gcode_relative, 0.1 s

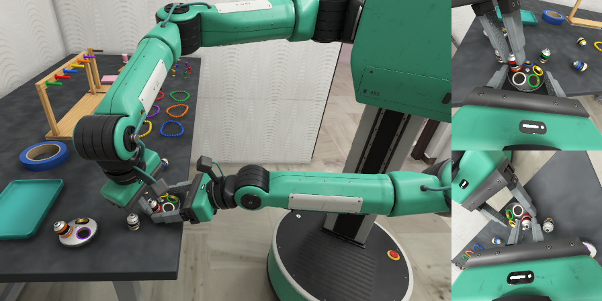R 626 -420 45, -33 -1 -94, 94 3 -33, 21. L 589 -415 16, 32 -86 -40, -94 -35 0, 79. Camera 924 -87 471, -73 -39 -56, -50 87 4

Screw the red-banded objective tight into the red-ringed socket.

T1 G91 G1 X0.7 Y0.4 Z-0.1 A-3.7 B-0.6 C-11.0 S16.9
T2 G91 G1 X0.0 Y0.0 Z0.0 A0.0 B0.0 C0.0 S69.7
